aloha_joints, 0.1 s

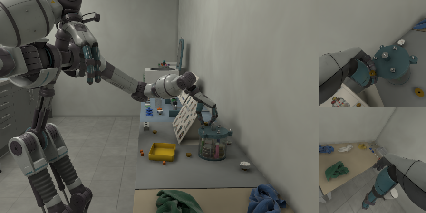R joints 126 81 -72 139 80 -114 90, 459 -386 1299, 0 1 -100, 75 -66 -1, 119, tips 21 -14 152, 30 130 154, 6 130 155. L joints 57 47 -34 107 33 -84 45, 750 325 967, 0 2 -100, -98 -20 0, 18, tips 23 -40 152, 33 -78 153, 9 -80 154. Torso joints 506. Base. Camera 953 -1176 1417, -29 93 -24, 95 30 1
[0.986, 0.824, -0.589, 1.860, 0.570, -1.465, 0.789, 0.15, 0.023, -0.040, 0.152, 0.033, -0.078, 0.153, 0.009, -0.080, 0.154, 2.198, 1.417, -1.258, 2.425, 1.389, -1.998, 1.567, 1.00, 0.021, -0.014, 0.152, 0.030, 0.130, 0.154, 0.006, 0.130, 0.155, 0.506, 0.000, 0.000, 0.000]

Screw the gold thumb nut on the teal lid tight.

[1.002, 0.916, -0.603, 1.799, 0.906, -1.213, 0.324, 0.03, 0.022, -0.052, 0.149, 0.033, -0.074, 0.152, 0.009, -0.075, 0.151, 2.198, 1.416, -1.259, 2.424, 1.388, -1.998, 1.566, 1.00, 0.021, -0.014, 0.152, 0.030, 0.130, 0.154, 0.006, 0.130, 0.155, 0.506, 0.000, 0.000, 0.000]
